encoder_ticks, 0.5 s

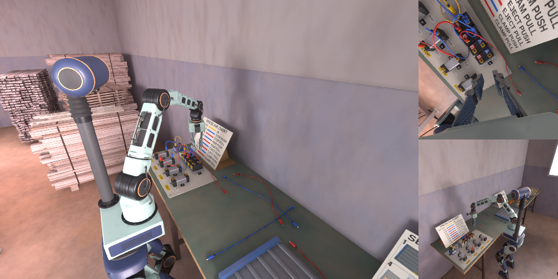R joints -37 30 -3 84 3 64 -38, 477 325 222, 1 4 -100, 95 -32 0, 28. Torso joints 369. Base. Camera -15 -695 818, 45 78 -43, 86 -50 -2
1622,2394,2013,3006,2086,2774,1616,28,369,0,0,2048

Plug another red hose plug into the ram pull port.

1610,2497,1972,2967,1949,2881,1579,28,369,0,0,2048
